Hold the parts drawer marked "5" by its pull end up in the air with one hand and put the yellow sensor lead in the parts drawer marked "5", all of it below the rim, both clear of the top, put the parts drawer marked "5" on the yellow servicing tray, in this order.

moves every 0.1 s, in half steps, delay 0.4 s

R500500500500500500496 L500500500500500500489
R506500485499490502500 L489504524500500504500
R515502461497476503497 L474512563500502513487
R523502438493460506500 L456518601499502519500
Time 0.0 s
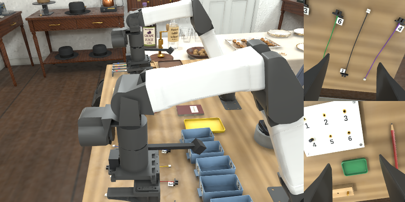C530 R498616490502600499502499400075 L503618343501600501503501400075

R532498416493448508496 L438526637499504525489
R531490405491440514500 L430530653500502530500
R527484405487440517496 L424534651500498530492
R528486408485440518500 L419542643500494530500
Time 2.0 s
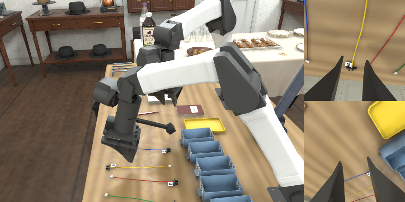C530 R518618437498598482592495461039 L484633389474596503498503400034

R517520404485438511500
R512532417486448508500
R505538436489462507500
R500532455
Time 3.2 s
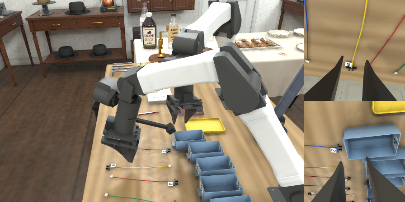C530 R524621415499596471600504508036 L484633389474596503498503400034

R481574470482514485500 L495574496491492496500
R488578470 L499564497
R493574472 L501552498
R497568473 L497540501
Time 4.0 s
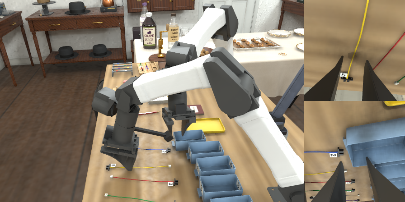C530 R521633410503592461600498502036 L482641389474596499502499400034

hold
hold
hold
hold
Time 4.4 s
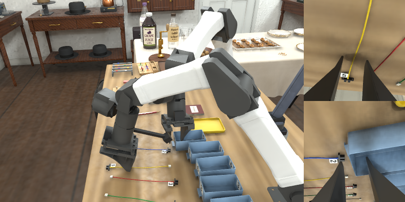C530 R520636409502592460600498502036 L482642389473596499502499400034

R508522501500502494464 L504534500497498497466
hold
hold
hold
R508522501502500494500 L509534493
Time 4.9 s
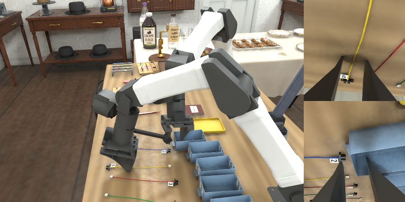C530 R520636408502591459600499502036 L482642389473596499502499400033

hold
R508522501
hold
hold
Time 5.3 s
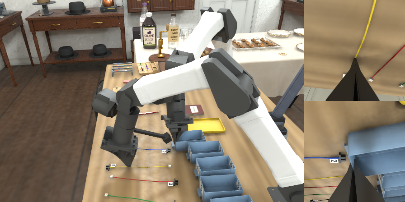C530 R520636408502591459600499502001 L481642390472596500502500400000

hold
hold
hold
hold
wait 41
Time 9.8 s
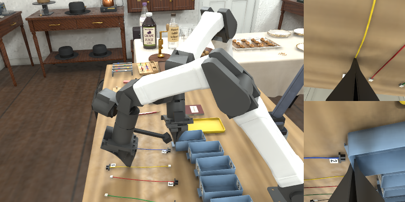C530 R520636408502591459600498502001 L481642390472596500502500400000

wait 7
R507514503 L509528493495500496500
R504476500499500497500 L509504499498504499500
R503432499496500499500 L509474505504510506500
R502394501496500500500 L511438511508520512500
R499366502 L515402516514530520500
R497366507492508499500 L519364522516540525500
R497388525492518493500 L521338529520546531500
R496424539491530484500 L527328536522550534500
R488454549492540476500 L538336540519552530500
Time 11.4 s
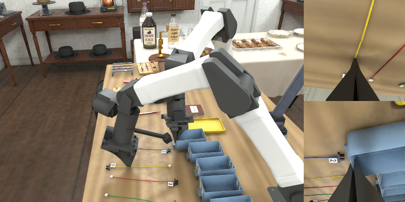C530 R520632409503592460600498501001 L482641390472596501499501400000

R479470550488546474500 L548344542517554530500
R473474543486550475500 L556350544515554527500
R476472542483550477500 L565348548515554527500
R479474544482552474500 L571338550517554530500
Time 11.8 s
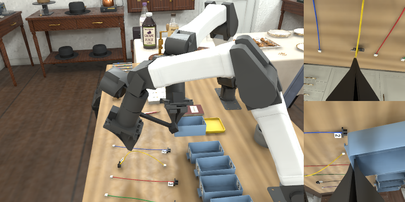C530 R518618410501590456600497496001 L483620392459590515482508402000

R478476543479552475500 L570324554518554532500
R473476543479554475500 L570316554519556535500
R469476542479554475500 L567322550519556535500
R468476539479554477500 L560340544520556533500
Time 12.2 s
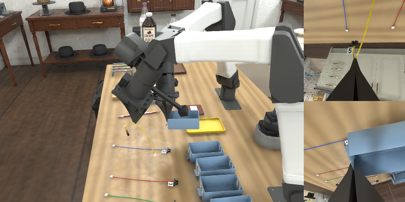C530 R513617417500589454596487474001 L489602398453583531460511409000

R470476536479554477500 L555378536516554532500
R471480532479554475500 L546414530517554530500
R471484519479554475500 L540446524514554531500
R471488502479552475500 L531464520516552532500
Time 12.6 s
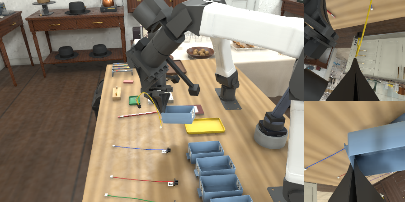C530 R508617425498586449584474453001 L496578405449570549439511421000

R472492477483548477500 L520476516516548532500
R475498452484544479500 L510480514515540529500
R478502428486540480500 L498478510514530525500
R476504410488540481500
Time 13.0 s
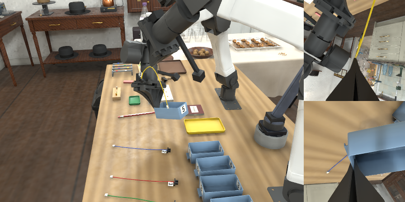C530 R503616431493583445565462434001 L502566409454559566421507439000

R477502391489538483500 L500476506509514516500
R480494383490536488500
R479490407490530492500
R481490437493524495500
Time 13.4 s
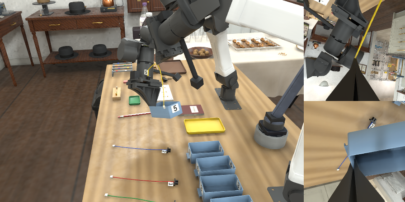C530 R501617427490581443548453426001 L503566410460553575413503451000

R478494466
hold
hold
hold
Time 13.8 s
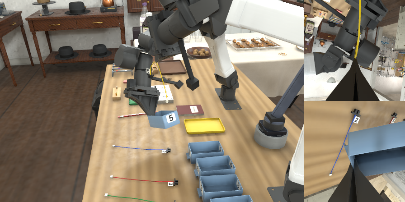C530 R501616414489580441538448423001 L503565411461551577412502453000

R483502489
hold
hold
hold
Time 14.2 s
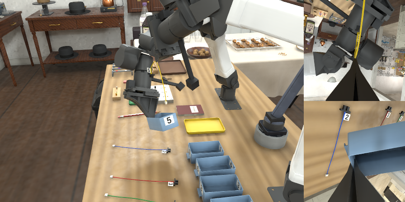C530 R500616413488580441533447422001 L503565411461551577411501454000

hold
hold
hold
hold
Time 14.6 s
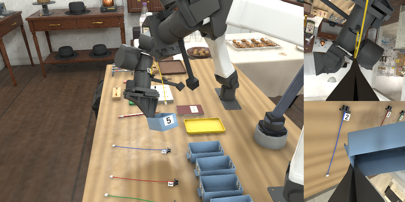C530 R500616413488580441533447422001 L503565411461551577411501454000

hold
hold
hold
hold
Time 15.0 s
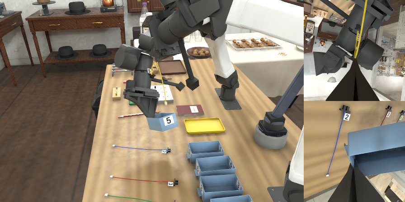C530 R500616413488580441533447422001 L503565411461551577411501454000

R491496495495504502500 L499514508504498506500
R498492499489504500500 L497538518504494506500
R501486498478504496500 L499554521502492505500
R506484496466502489500 L496554516500492504500
